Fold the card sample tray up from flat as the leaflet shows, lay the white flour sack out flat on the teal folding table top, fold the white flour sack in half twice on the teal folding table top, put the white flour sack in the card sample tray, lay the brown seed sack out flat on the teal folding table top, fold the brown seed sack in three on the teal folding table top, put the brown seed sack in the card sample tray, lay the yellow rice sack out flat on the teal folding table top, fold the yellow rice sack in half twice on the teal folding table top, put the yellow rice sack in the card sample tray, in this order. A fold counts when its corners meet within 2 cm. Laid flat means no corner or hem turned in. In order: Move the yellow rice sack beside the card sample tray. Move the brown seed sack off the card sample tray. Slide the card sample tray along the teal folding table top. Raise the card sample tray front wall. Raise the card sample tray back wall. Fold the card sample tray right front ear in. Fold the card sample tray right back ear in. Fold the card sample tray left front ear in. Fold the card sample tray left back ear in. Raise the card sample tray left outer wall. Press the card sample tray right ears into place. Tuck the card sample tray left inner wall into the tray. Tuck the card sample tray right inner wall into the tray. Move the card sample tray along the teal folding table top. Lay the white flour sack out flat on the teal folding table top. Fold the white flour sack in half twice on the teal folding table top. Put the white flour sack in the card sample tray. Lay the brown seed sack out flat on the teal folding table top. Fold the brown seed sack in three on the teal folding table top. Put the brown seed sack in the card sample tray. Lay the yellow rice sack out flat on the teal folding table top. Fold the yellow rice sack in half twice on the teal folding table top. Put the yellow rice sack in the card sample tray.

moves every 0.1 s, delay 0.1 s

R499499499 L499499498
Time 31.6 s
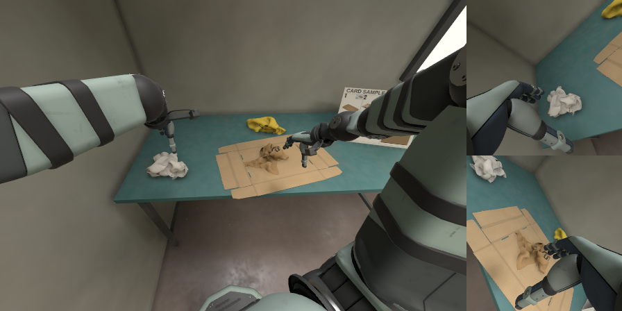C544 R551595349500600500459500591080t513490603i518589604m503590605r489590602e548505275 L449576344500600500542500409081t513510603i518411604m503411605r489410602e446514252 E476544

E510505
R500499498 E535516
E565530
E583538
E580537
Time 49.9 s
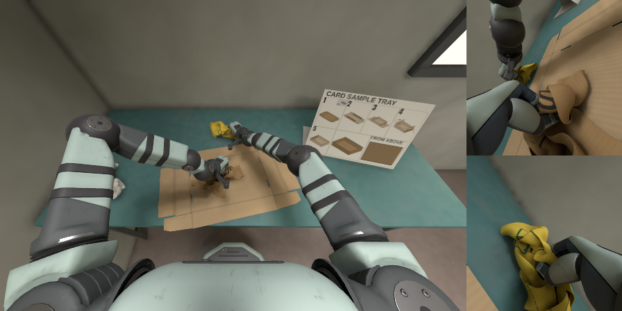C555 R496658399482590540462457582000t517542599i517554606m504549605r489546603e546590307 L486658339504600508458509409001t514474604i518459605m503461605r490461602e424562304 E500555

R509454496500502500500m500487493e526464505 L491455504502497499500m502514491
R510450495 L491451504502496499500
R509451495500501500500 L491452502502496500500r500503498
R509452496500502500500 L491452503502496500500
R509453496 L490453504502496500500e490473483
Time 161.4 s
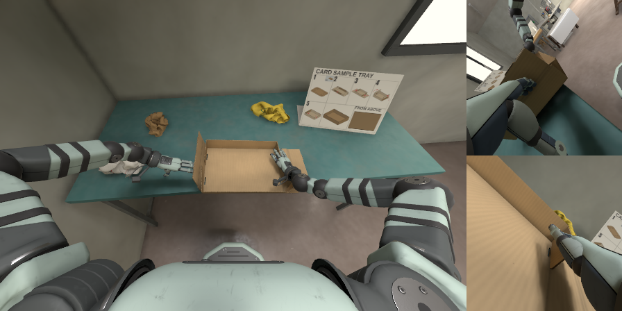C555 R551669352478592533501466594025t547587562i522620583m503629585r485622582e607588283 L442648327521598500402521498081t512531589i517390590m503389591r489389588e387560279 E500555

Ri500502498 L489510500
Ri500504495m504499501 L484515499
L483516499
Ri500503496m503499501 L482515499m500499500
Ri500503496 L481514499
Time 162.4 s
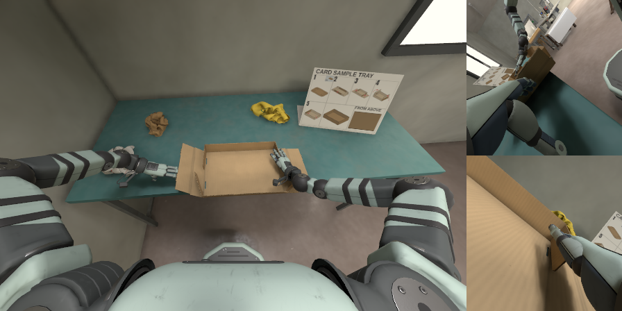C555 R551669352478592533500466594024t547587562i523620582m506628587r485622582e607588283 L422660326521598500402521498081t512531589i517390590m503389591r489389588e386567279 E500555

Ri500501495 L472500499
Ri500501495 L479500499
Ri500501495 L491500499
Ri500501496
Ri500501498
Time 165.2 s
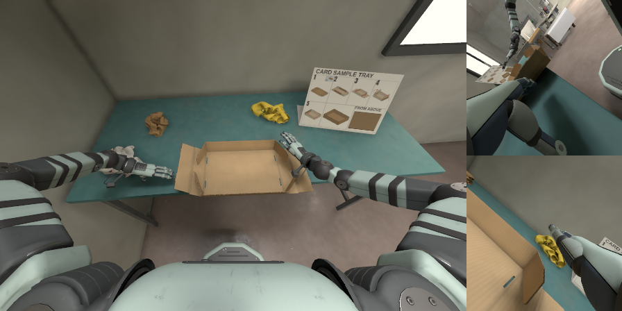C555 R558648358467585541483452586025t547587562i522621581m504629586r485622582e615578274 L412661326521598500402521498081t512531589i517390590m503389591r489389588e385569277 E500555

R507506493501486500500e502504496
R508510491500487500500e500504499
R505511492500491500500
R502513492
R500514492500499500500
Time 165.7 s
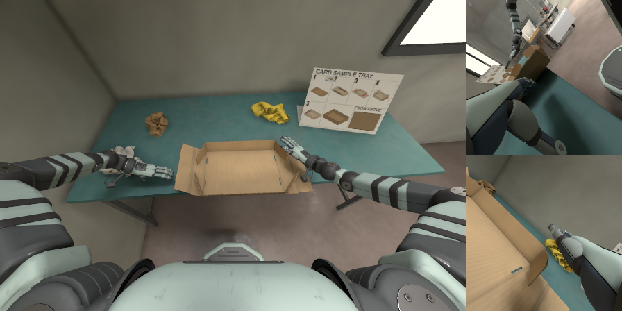C555 R561653355460585535468452581025t547587562i522621581m504629586r485622582e615580273 L412661326521598500402521498081t512531589i517390590m504389591r489389588e385569278 E500555

R500513494
R501512495
R501512495
R500512495
R500512495
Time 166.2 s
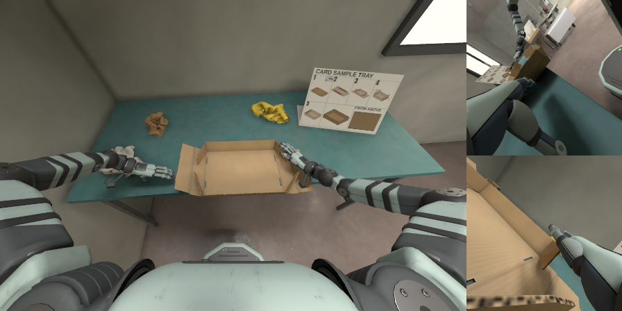C555 R561660352460585534467452581025t547587562i522621581m504629586r485622582e614584274 L412661326521598500402521498081t512531589i517390590m504389591r489389588e385569278 E500555

R500511495
R500507496
hold
Rm501498502
hold
Ri500499501
R500502498498500500500
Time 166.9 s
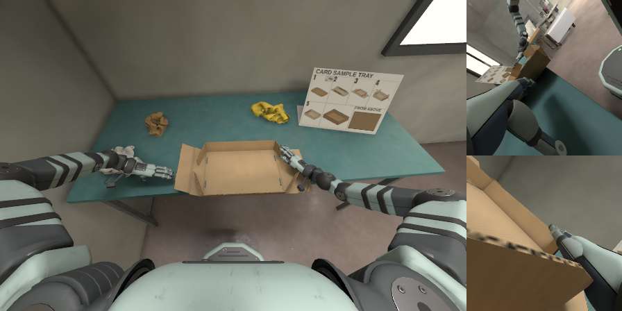C555 R561664351460585535468452581025t547587562i523621581m503629585r485622582e613586275 L412661326521598500402521498081t512531589i517390590m504389591r489389588e385569278 E500555

R500504497496500500500
R500505497495500500500i499499502m501499502
R500505497494499500500i499500501
R500505498494499499500m502498502
R500504498495500499500i499499501m502498502
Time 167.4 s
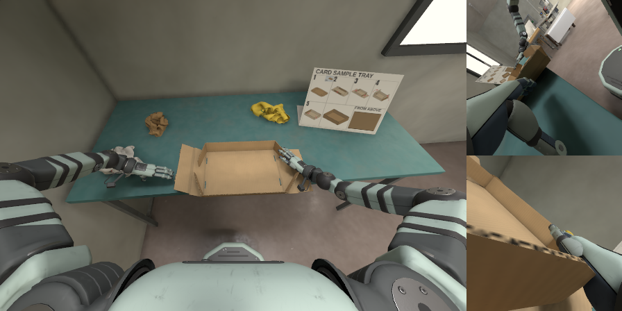C555 R561666350460587529468457584025t547587562i523620582m503630585r485622582e613586275 L412661326521598500402521498081t512531589i517390590m504389591r489389588e385569278 E500555

R500504497495500500500i499498503
R500504496495500500500
Ri500499500m502499501
Ri500502498
R500500499i500503497m502500500
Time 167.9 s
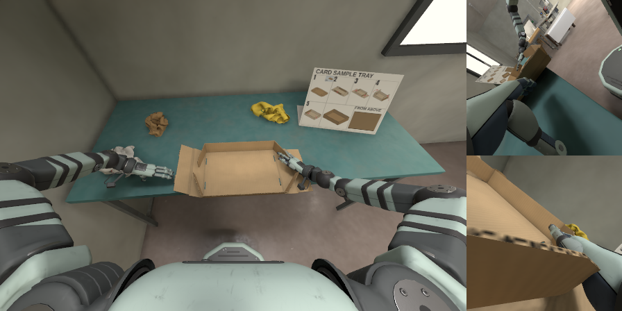C555 R561669348461589521468465588023t547587562i522618584m503628586r485622582e613585276 L412661326521598500402521498081t512531589i517390590m504389591r489389588e385569278 E500555

hold
R500498499 L500497499t500499502i500503502m500502502r500502501
R499488499500499500500i500500499 L498485499t500495505i500507505m500506504r500505504
R500476499 L496471499t500492507i500509507m500509507r500508507
R501471499 L496465498t500490508i500511508m500511508r500510508e495480489
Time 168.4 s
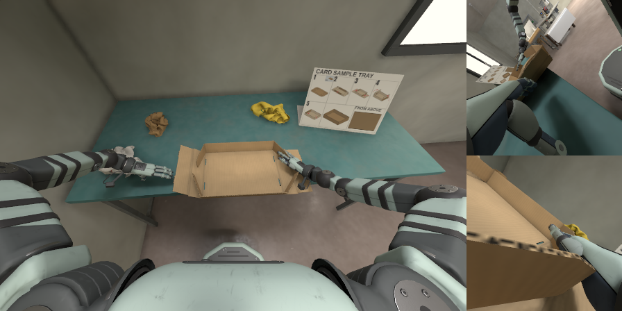C555 R561667348461589521467465588025t547587562i522621581m504628586r485622582e613583275 L411658326521598500402521498081t512530591i517393592m504391593r489391589e385567277 E500555

R501472499 L498466497500500501500t500492506i500511508m500511508r500511508e496481489
R502475500500498498500i501502497m500500499 L507471500500498501500t501494504i500511507m500511507r500511507
R504478501500496497500m499500499 L519478503500496502500t500495502i500506503m500506503r500506503
R506481502500494495500 L533487505499494503500t500495503i500506503m500506503r500506503
R507484503500493493500m499501500 L543492507499492503500t500494503m500503501
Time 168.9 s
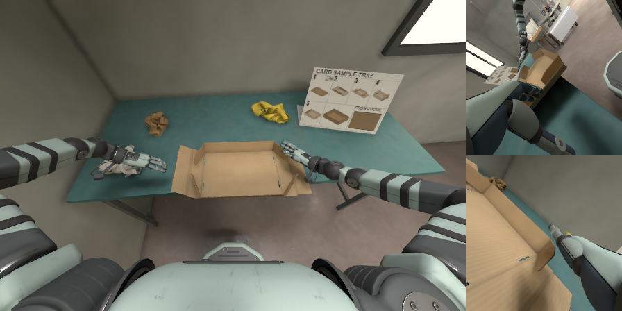C555 R562653349462590520464466587024t547587562i522619583m505628586r485622582e617575270 L414642327519598501402519495081t513518599i517407603m504407604r489406600e383556271 E500555

R508485504499493493500m499500501 L548495507499491503500t500497501i500504501
R508485503499493493500m500500501 L548495507499491504500t500485503i500510503m500507501
R507484503500492493500 L548495506499491504500t500498501i500499499m500501500
R508485503500492493500 L547495506499491503500m500499500
R508485503500492493500 L547495507499491503500e516498519
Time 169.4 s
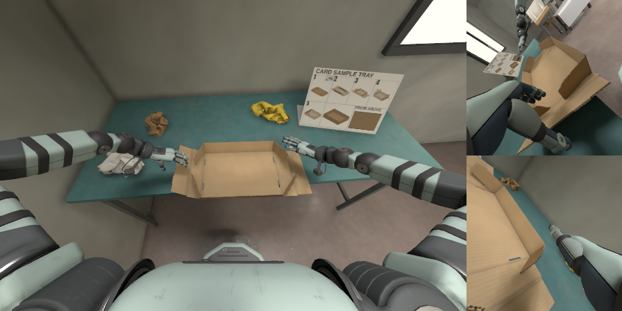C555 R566644351471595515448472581024t547587562i522619583m504629586r485622582e617569269 L439639332512599501403512479079t512506604i517416606m504413606r489410602e387552275 E500555

R507485503500492493500 L548495507500491503500
R507485503500492493500 L548496506500491503500
R507484503500493493500 L547496507499491503500
R506485502499493493500 L547496507499491504500
R506487502499493493500 L546497506500492504500
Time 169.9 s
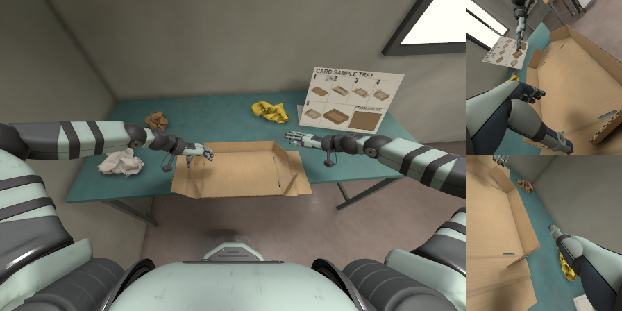C555 R570636353482598511434479572024t547587562i522619583m504629586r485622582e616563271 L465637337505600501407505462081t512511603i517415605m504411605r489410602e398549287 E500555

R505489502500494494500 L543505505500493502500
R504491501500496496500 L537515504500495501500
R501494500 L531525502500497501500e529520521
R500497500500499499500e499503503 L528533501
R499499499e499504503 L526538500
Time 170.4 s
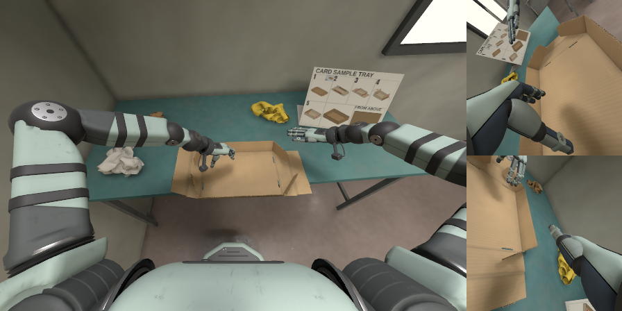C555 R573631354489599509426486566024t547587562i522619583m504629586r485622582e614558273 L486643340499600500412499452081t512511603i517415605m504411605r489410602e416552300 E500555

L523536500
L514530500
L504524499
L499521499
L498519499
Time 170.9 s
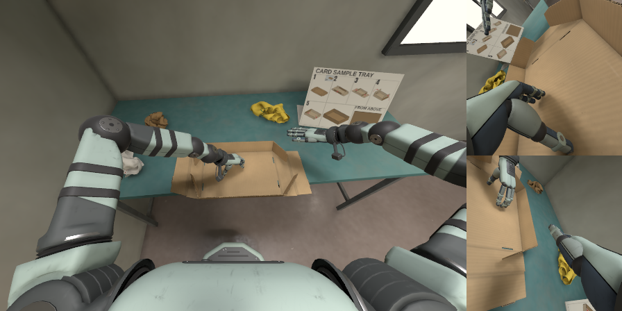C555 R573631354490599509426486566024t547587562i522619583m504629586r485622582e614559272 L496661341499600500412499452081t512511603i517414605m504411605r489410602e427565306 E500555

L498514498
Li501496499
Lt501498501
Li501495499m499498502
Lm499497502
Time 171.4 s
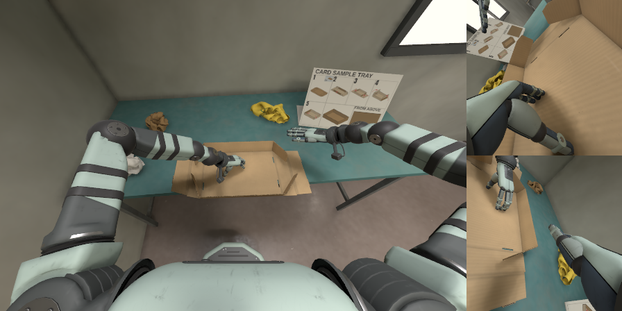C555 R573631355490599509426486566024t547587562i522619583m504629586r485622582e614559274 L497664343502600502412502452081t512513602i518412605m504412604r489410602e428568307 E500555

Li500499500
R499499501 Lt501496501i500501500m499496501
Lm499496502
Lm499495502
Lt501495502
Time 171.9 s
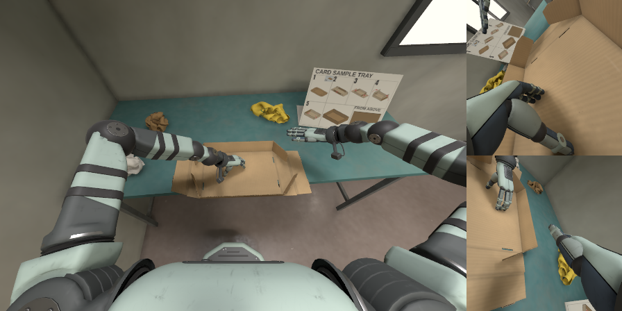C555 R573631355490599509426486566024t547587562i522619583m504629586r485622582e614559274 L497663343502600502412503452081t512512602i518411604m504412605r489410602e428568307 E500555

hold
hold
Rt503498501i500502498 Lm499494500
Rt520482508i499499500m500497501r500499501 Lt501496501
Rt524454522i497497502m499492504r501498501 Lm498494500
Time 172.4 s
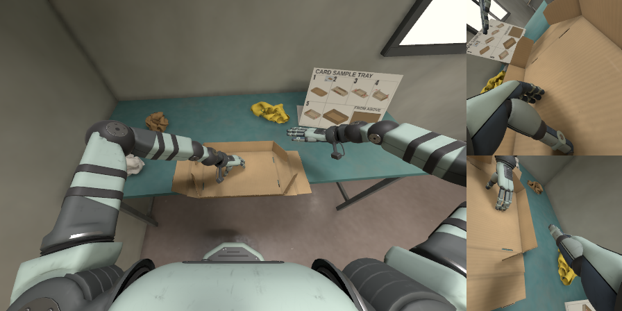C555 R573631355490599509426486566024t548587563i523619583m504629586r485622582e614559275 L497663343502600503412503452081t512511603i518411604m504412606r489410602e428568308 E500555

Rt506426532i496494505m499489503r503493504 Lm498494500
Rt469412526i496492506m500487502r503492504 Lt502495502m498494500
Rt446425507i498494504r503495502 Lm498493500
Rt454453494m500495500r502496501
Rt474477490r501498501 Lt502495501
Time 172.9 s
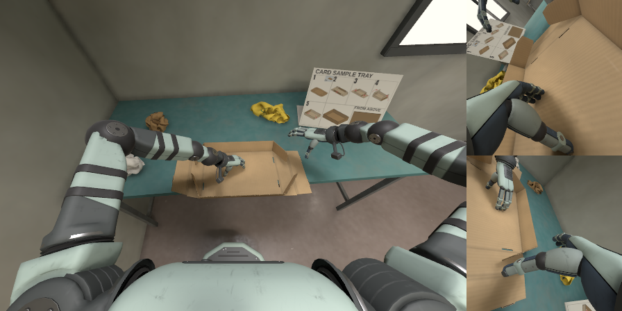C555 R573631355490599509426486566080t540491599i518611589m504613591r489613587e614559275 L497663343502600503412503452081t512511603i518411604m504411606r489410602e428568308 E500555

Rt490491494
Rt498496497 Lm498493499
Rt498499498
R505509505497498497500t498500499 Lm498492499
R514524512493495492500
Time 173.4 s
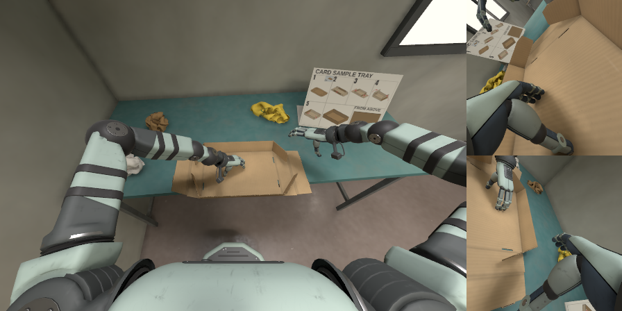C555 R573631355490599509426486566080t514469590i518610590m503611591r490611588e614559275 L497663343502600502412503452081t513511603i518411604m503410605r489410602e428568308 E500555

R515535514492494491500t500500499 Lt502494501m498495500
R509536509 Lt502493501m499495500
R504536503499499498500
R501535499 Lt501495501m498497501
R495528495500498500500 Lm498498501
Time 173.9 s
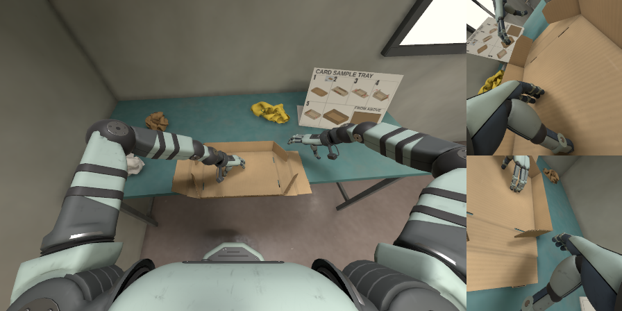C555 R579648359500600500421500561080t513469589i518610590m503611591r490611588e606563286 L497663342501600501412501452081t513510603i518411604m504407604r489410602e429568307 E500555

R488516488500495500500 Lt501496500m498499501
R479506484500492500500 Lm499499501
R471498485500489500500 Lt500493502i499501500m500503501
R466497492500487500500e492496508 Lt500484504i499507502m500508501
R464499502500487500500e484501516 Lt500473504i499513503m500511502
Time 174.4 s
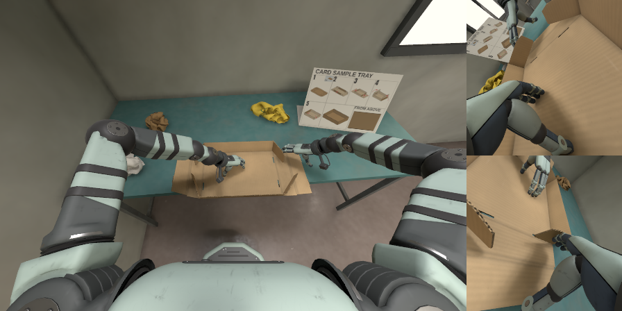C555 R570655353500600500414500551080t513469588i518610590m503611591r490611588e605565288 L497663343501600502412502452081t513511602i518412604m503408605r489410602e428568308 E500555

R464502509499490500500e478504521 Lt501468504i500514503m500511502
R466504515 Lt500477504i500506502m500508502
R484500509500499500500 Lt501485503i500502501m500505501
R514491495 Lt501491502i500499500m500504501
R534481490 Lt500495502i500497500m500503501
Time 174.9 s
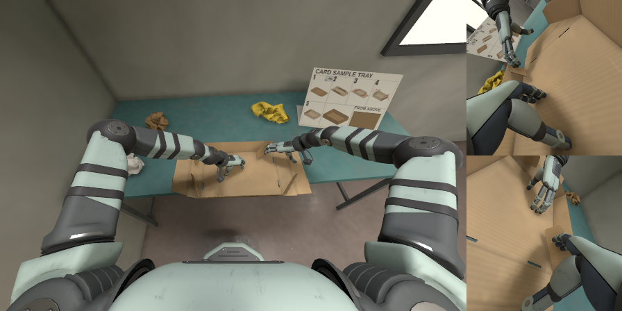C555 R554656356500600499408500538080t513469588i518610590m503611591r490611588e596566295 L498663342501600501412501452079t512506604i517419607m503410605r489410602e429568307 E500555

R538475496500502500500 Lt500497501i500496499m500502501
R535472502500503500500 Lt500499501i500496499
R531471505500504500500 Lt501500500i500495499m500501501
R526477495500504500500 Lt501500500
R518487478499503499500 Lt501500500m500500501
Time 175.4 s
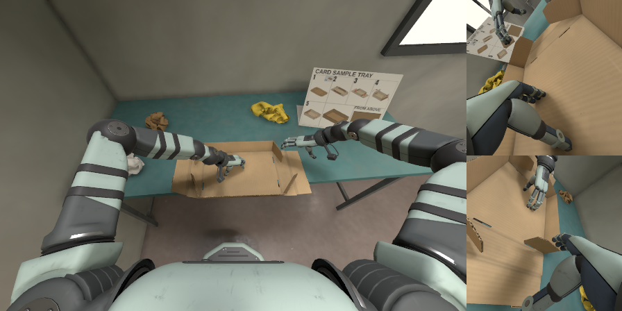C555 R572642355500600500409499542080t513469588i518610590m503611591r490611588e604559287 L497663343501600502412501452081t512508604i517416606m503411605r489410602e428568307 E500555

R511495463499503499500e524499467 Li501497499
R507499456500504500500e527504459 Lt501500500
R505501454500503500500
R505502454500503500500 Lt500501500i500497499
R505502454500503500500
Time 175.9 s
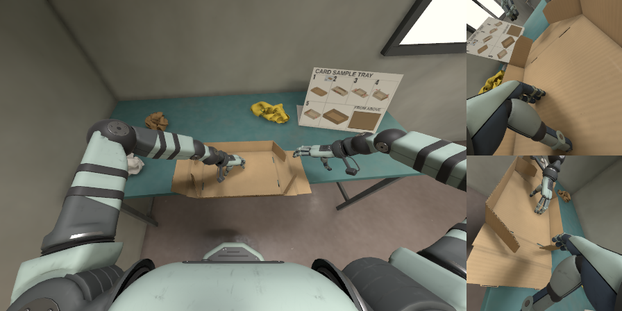C555 R579639336500600500412500548080t513469588i518610590m503611591r490611588e617558267 L497663343501600502412502452081t512508604i518414605m503412605r489410602e428568307 E500555

R505501454500503499500
R505502456499503499500
R505505459499503500500e503558454
R504513470e497544467 Lt501501500
R502524485499501499500
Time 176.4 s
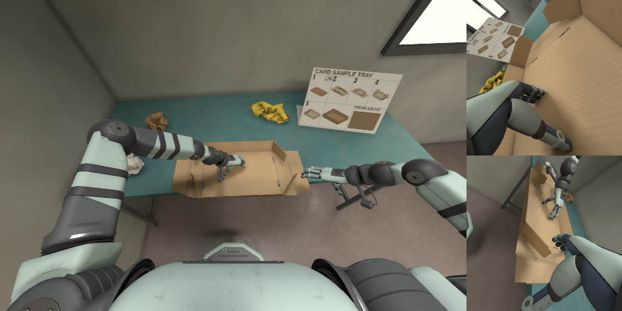C555 R582641311499600501415499553080t513469588i518610590m503611591r490611588e624580240 L497663343501600502412502452081t512509604i518413605m503412605r489410602e428568308 E500555

R499531498
R499534502
R496526505500499501500
R495512510500496501500 Lm500499501
R494502514500493500500e496441547
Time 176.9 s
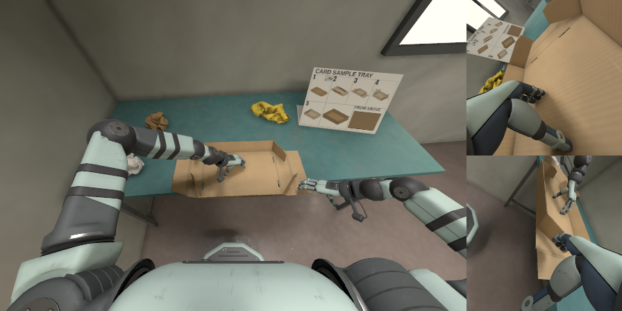C555 R582656308500600500415500553080t513469588i518610590m503611591r490611588e624581240 L497663343501600502412502452081t512509604i518413605m503412605r489410602e428568308 E500555

R491500516500492500500e489449551
R486498522500489500500e484470549
R481495529500484500500e480483550
R476495529500479500500e475487551
R470497525500476501500
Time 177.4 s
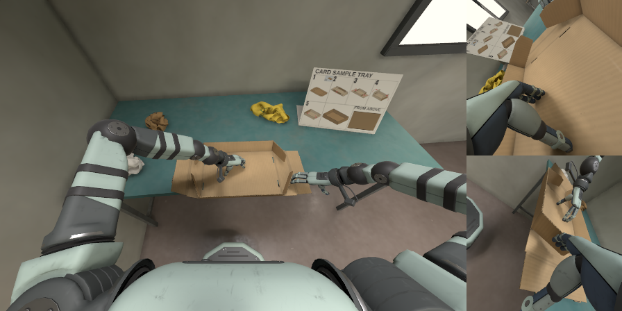C555 R576656320501600500406501535080t513469588i518610590m503611591r490611588e618559266 L497663343501600502412502452081t512509604i518413605m503411605r489410602e428568308 E500555

R466499516500478501500
R463501507500481500500
R466502496500486500500
R471503490500490500500
R497496497500499500500
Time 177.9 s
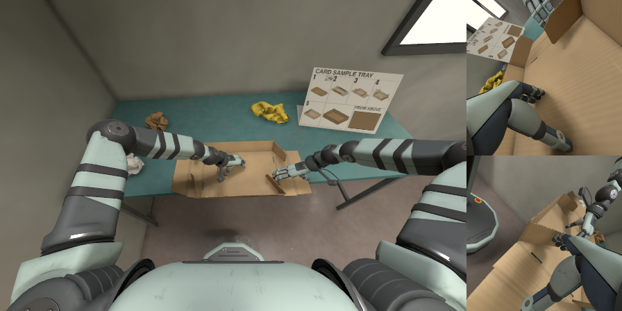C555 R559655326500600500400500498080t513469588i518610590m503611591r490611588e604556286 L498663343501600502412502452081t512509604i518413605m503412605r489410602e428568307 E500555

R525486507500509500500
R536477504501515500500
R533470495500517500500
R527467490500518499500e525492455
R522468491500518500500
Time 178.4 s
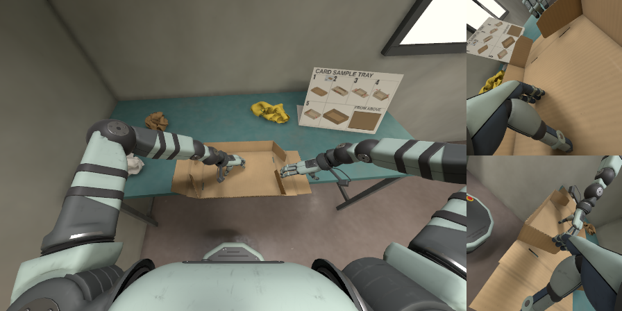C555 R568646325500600500401500513080t513469588i518610590m503611591r490611588e611552275 L497663343501600502412502452081t512509604i518413605m503412605r489410602e428568307 E500555

R508476500502520505500
R493485511504524510500
R484490520505526513500
R480492524506526514500
R479494524506526514500
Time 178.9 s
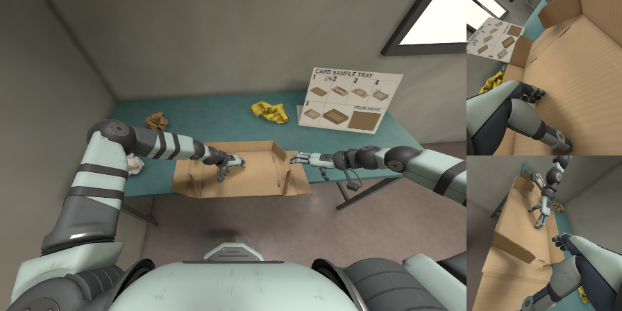C555 R570635328488599507416486552080t513469588i518610590m503611591r490611588e621558257 L497663343501600502412502452081t512509604i518413605m503411605r489410602e428568308 E500555

R478494523506526514500
R477494523506526515500
R477494523507526515500
R477494523507527514500
R478495522506525513500
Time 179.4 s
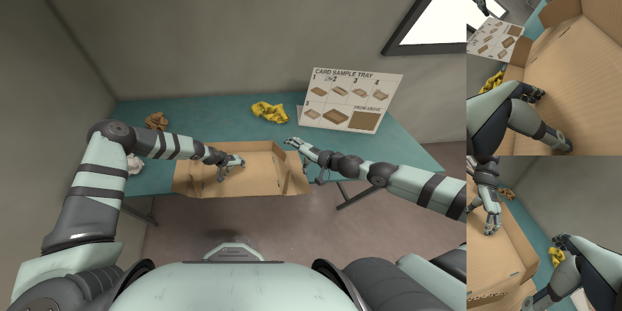C555 R558631342470591529458460581080t513469588i518610590m503611591r490611588e621563260 L497663343501600502412502452081t512509604i518413605m503411605r489410602e428568307 E500555

R485497514504516509500
R493499505502506504500
hold
hold
hold
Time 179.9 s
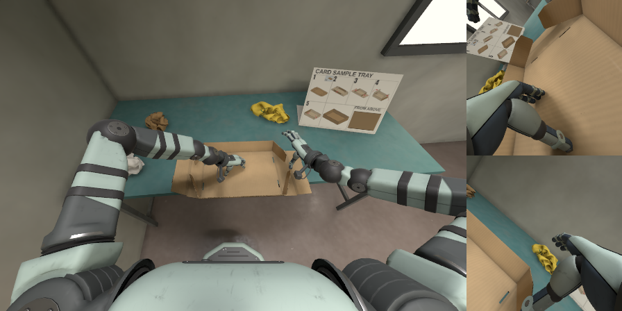C555 R552630348467585542485451586080t513469588i518610590m503611591r490611588e618564268 L497663343501600502412502452081t512509604i518413605m503411605r489410602e428568307 E500555

Rt512507506i501502499m500501500
Rt539531509i502504497m500505500r499502499
Rt554560499i503508494m500510499r498504498
Rt542583480i503506495m500513497r497508496
Rt506587466i503506495m500510497r496508495
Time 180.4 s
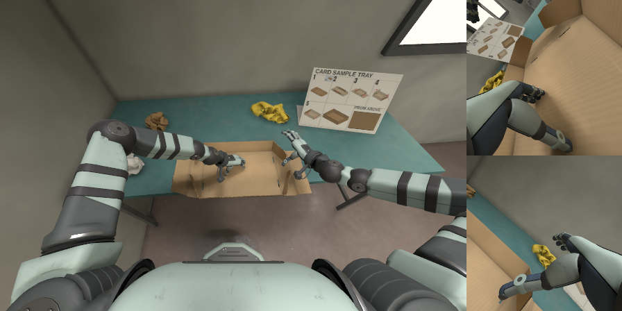C555 R552630348467585542484451586080t550496597i520615587m503617591r489613587e617564269 L497663343501600502412502452081t512509604i518413605m503411605r489410602e428568307 E500555

Rt483562472
Rt477532486
Rt485510498m501502498
R500501501t490505500r500501500 L494511495
R501509505 L490497494t501506498i500494497m500494498r500495498
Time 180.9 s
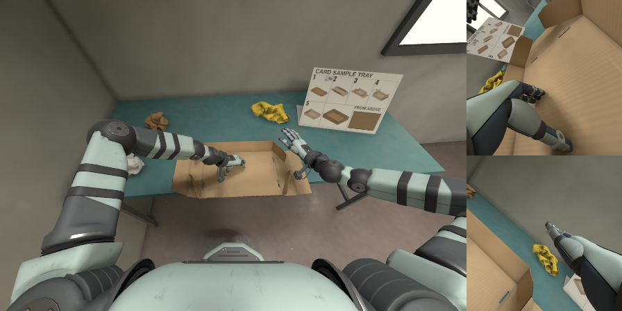C555 R552630348467585542484451586027t552584563i523621581m503627587r485621582e617564269 L497663343501600502412502452081t512509604i518413605m503411605r489410602e428568307 E500555

R503518509 L485479493498501501500t500515492i500484491m500489494r500488493
R503521510r500500499 L486462496t501520487i500480487m500483488r500481487
R503520509r500501498 L487456495500501500500t498516488i500483489m500487491e482471490
R504520509t501500500 L488457494i500490491m500489492r500491492
R504520509r500501499 L486459494t500504496i500495495
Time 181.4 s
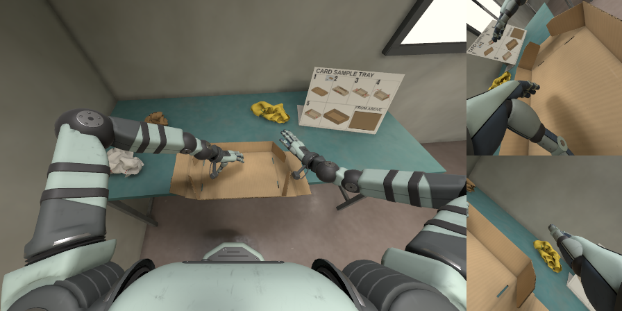C555 R554638352467585542484451586025t547587563i523621581m504629586r485621583e615567274 L492650339500600500412500453081t512527593i518395595m503395595r489393591e421557303 E500555

R503517508 L479467494500503500500
R502512505t499501500 L470477493500505499500
R500507503r500502498 L461486491500507497500
R499504500 L454493490501509496500
R499502499500500500500t501500500 L452496489501510496500e461506474
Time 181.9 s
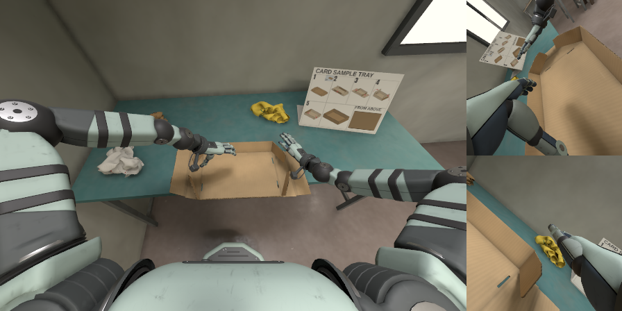C555 R556647356467585542484451586025t547587563i523621581m504629586r485622582e611571279 L478635336502600501409502459081t513531589i518390590m503389591r489389588e407547293 E500555

R499502499t500500499 L452497490501509497500
R500502499t500500499 L453497490501509497500
R500502499t499500500 L453496490501510497500
R500503498t498501501 L453497490501510497500
R500504498t499500501 L453499491501509497500
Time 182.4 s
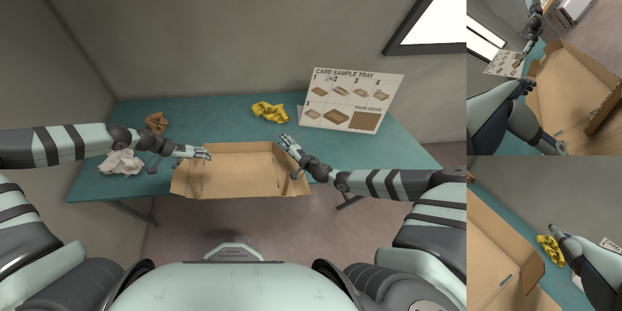C555 R556648356467585542484452586025t548587562i523621581m504629586r485622582e611572280 L453633330510600502403510476081t513531589i518390590m503389591r489389588e389549277 E500555

R500505498t499500500 L454505492501507497500
R500505497 L456512494500505498500
R501506496t501500500 L457518496500504498500
R501507496t501500500 L458522497500504498500
R500507496 L460524497500503498500
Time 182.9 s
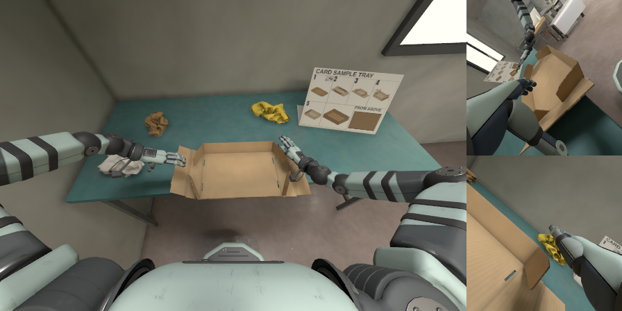C555 R556651355467585542484451586025t546587563i523621581m504629586r485622582e610573281 L429637326516599502402516489081t513531589i518390590m503389591r489389588e383553269 E500555

R500508495 L460524497500503498500
R500508495 L461523497500503498500
R500509495 L465522497500503498500
R501510495 L479518498
R501510495 L493513500
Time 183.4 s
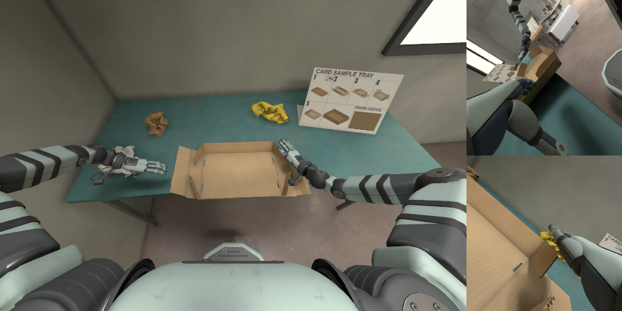C555 R556656353467585542484452586025t547587563i523621581m504629586r485622582e609577282 L407650325521598501402521495081t513531589i518390590m503389591r489389588e382562272 E500555

R501511494 L500510501
R501511494 L502509501
R501511495 L501510501
R500511495i500501499 L500510501
R500507496 L500506500
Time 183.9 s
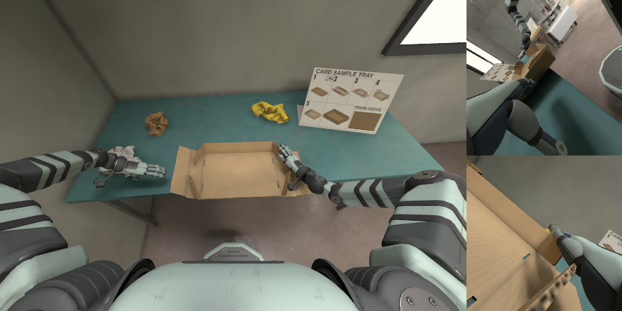C555 R557662351468585542484451586025t547587563i523621581m504629586r485622582e608581283 L405657326521598501402521495081t513531589i518390590m503389591r489389588e383567275 E500555

Ri499501499
Ri499499500m499500500 L501499499
Ri498499501
Ri498500500
Ri498499501
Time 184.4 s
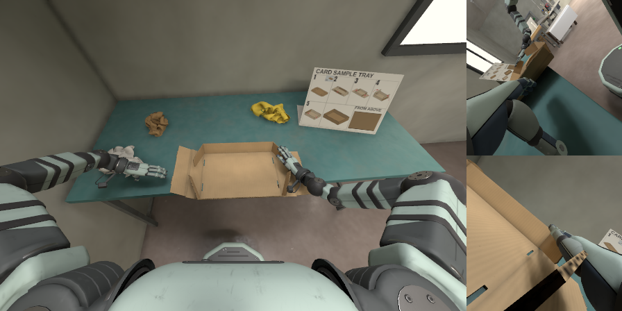C555 R557664350468585542483451586025t547587563i523621580m503629585r485622582e608582283 L405658326521598501402521495081t513531589i518390590m503389591r489389588e383568275 E500555

hold
R501500499
R502500499i498499500m501500500
hold
Ri497499501
hold
R500501499499500500500m500500501
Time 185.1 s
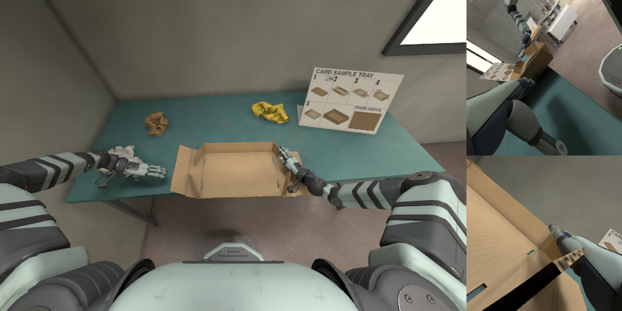C555 R557664350468585542483451586024t547587563i523619582m504629585r485622582e608582283 L405658326521598501402521495081t513531589i518390590m503389591r489389588e383568275 E500555

R500503498497500500500
R501504497495500500500i498499501
R501505497494500500500m500498502e502498498
R501506497494501500500m500497503e501499499
R500505497495501500500i498499501
